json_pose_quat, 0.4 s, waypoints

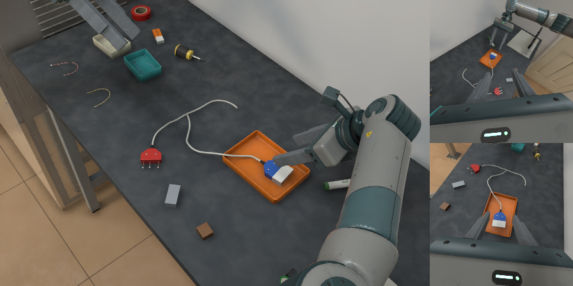R 771 -50 105, -10 62 -78, 98 17 1, 64. L 587 241 315, 28 -71 -65, -74 -59 32, 60. Camera 273 -403 829, 41 50 -77, 77 -64 0
{"right": {"position": [0.771, -0.050, 0.105], "rotation": [0.253, -0.604, -0.723, -0.218], "gripper": 0.064}, "left": {"position": [0.587, 0.241, 0.315], "rotation": [0.304, 0.844, -0.335, 0.288], "gripper": 0.060}}

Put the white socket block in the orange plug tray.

{"right": {"position": [0.772, -0.057, 0.124], "rotation": [0.255, -0.604, -0.723, -0.218]}, "left": {"position": [0.588, 0.241, 0.315], "rotation": [0.303, 0.844, -0.335, 0.289]}}
